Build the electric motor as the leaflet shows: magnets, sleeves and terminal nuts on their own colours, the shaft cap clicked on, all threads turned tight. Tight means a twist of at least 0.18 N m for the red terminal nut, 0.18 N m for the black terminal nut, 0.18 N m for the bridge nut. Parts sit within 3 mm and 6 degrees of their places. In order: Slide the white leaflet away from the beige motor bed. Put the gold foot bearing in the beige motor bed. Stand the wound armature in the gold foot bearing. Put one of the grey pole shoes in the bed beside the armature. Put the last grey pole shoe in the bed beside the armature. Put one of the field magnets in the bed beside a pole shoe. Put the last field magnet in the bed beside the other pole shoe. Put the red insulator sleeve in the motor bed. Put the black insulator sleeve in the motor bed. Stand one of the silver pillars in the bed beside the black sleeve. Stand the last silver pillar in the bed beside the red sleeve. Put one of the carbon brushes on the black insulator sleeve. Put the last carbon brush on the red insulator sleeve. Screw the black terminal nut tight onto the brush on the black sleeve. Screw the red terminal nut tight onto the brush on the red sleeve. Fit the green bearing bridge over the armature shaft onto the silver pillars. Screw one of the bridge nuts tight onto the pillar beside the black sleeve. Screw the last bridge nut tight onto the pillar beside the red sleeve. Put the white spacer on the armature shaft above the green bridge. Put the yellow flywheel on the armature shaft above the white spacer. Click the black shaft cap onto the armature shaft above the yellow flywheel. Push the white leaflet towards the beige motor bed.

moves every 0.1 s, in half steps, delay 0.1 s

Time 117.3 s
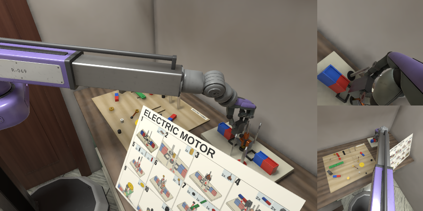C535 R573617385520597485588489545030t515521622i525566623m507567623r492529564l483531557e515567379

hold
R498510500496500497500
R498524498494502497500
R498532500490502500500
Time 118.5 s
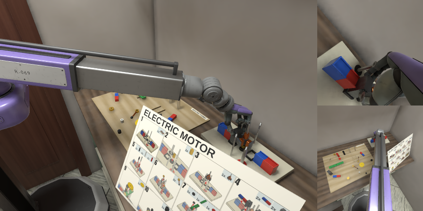C535 R574627386519594472589496546030t516521622i525566623m507566623r492529564l483531557e516575385

R499496504
R498496502501500496500
R494496499503500493500
R493496497506500489500
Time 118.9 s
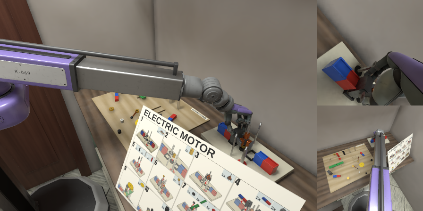C535 R574627386520594472589495546030t516521622i525566623m507566623r492529564l483531557e516575385

R490496498506500489500
R492496500503498493500
R493496503
R493496503
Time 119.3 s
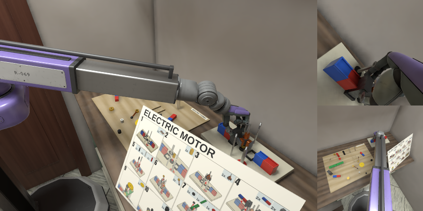C535 R573627386525593475588489546030t516521622i525566623m507566623r492529564l483531557e512577384

R495496503502498500500
R496496501506498503500
R498496500507498505500
R498496498509496506500
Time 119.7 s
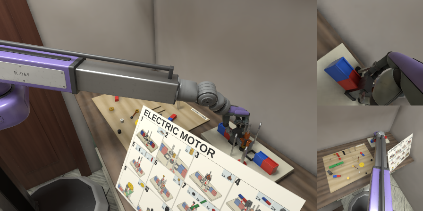C535 R573627386525594477588488547030t516521622i524566623m507566623r492529564l483531557e512578383

R499498496507494503500
R499498496506504501500
R500498498504516501500
R500496498504512503500
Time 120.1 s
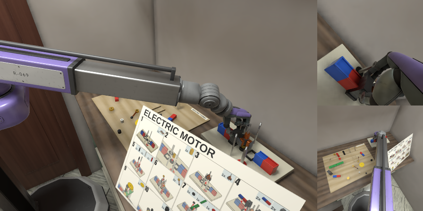C535 R573628386523595481588488546030t516521622i524566623m507566623r492529564l483531557e514577380

R500498498504500503500
hold
R498496500502496500500
hold
